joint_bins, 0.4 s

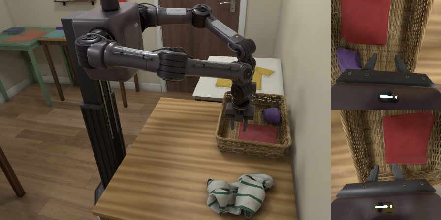R joints 86 6 -112 53 -63 16 51, 592 -27 98, 0 16 -99, 100 0 0, 39. L joints 88 24 -112 62 -63 15 42, 594 153 97, 0 -16 -99, -100 0 0, 52. Torso joints 759. Base. Camera 620 -1000 820, -29 79 -54, 95 30 -8

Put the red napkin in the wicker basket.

120 102 118 87 130 141 118 108 118 96 129 95 130 131 132 113 128 128 128 128
